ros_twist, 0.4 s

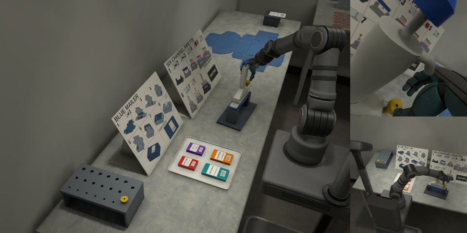R 365 -370 174, 0 0 -100, 82 -58 0, 31, tips 12 17 104, 20 61 105, 6 61 106. Base. Camera 172 975 991, 30 -72 -63, -92 -39 2

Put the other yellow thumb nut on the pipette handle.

twist: {linear: {x: 0.094, y: 0.043, z: 0.136}, angular: {x: 0.00, y: 0.00, z: 0.12}}
gripper: {position: 0.031}
thumb: {thumb_x: 0.000, thumb_y: 0.000, thumb_z: 0.000}
index: {index_x: 0.000, index_y: 0.000, index_z: 0.000}
middle: {middle_x: 0.000, middle_y: 0.000, middle_z: 0.000}
cmd_vel: {linear: {x: 0.000, y: 0.000}, angular: {z: 0.000}}
